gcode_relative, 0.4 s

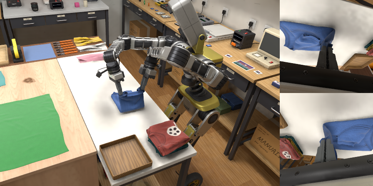R 473 -41 982, -15 32 -94, -2 -95 -32, 2. L 337 -37 983, 36 16 -92, 0 99 17, 3. Base. Camera 905 961 1767, -39 -71 -58, -89 45 5

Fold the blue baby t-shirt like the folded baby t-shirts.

T1 G91 G1 X0.2 Y-43.0 Z-28.6 A8.6 B1.2 C-0.2 S0.0
T2 G91 G1 X0.0 Y-42.1 Z-28.0 A3.7 B0.2 C0.2 S0.0
